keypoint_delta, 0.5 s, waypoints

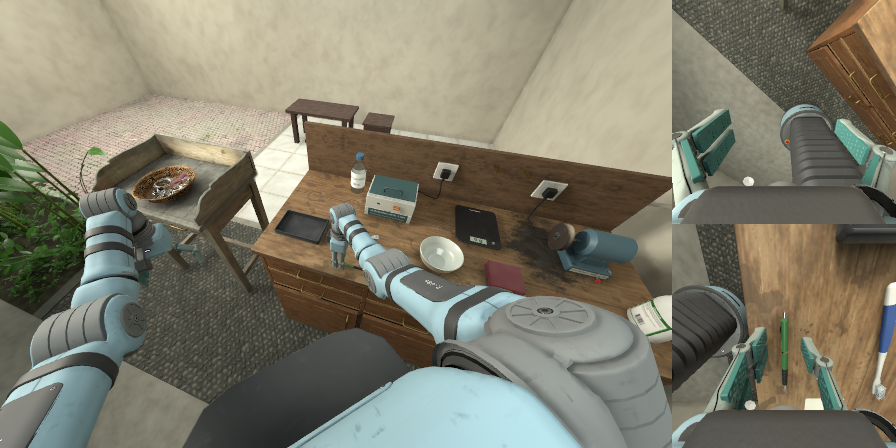R 17 693 452, 0 100 0, 33 0 94, 44. L -424 522 305, 0 100 0, 90 0 44, 120. Camera 728, 0 74 67, 100 0 0

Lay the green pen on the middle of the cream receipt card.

R528511492507501515496500485 L501500500
